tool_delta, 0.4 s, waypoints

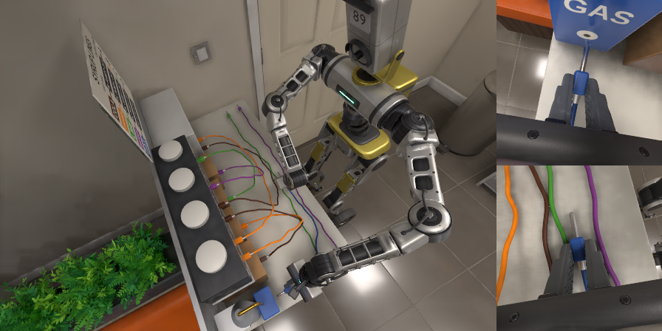R 46 951 494, -21 86 46, 92 1 40, 15. L 35 913 52, -45 87 -21, -44 -1 90, 15. Base. Camera 1821, -10 85 52, 99 12 0

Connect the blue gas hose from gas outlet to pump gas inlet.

R498500503500500500485 L505498504500500500486 B500500500
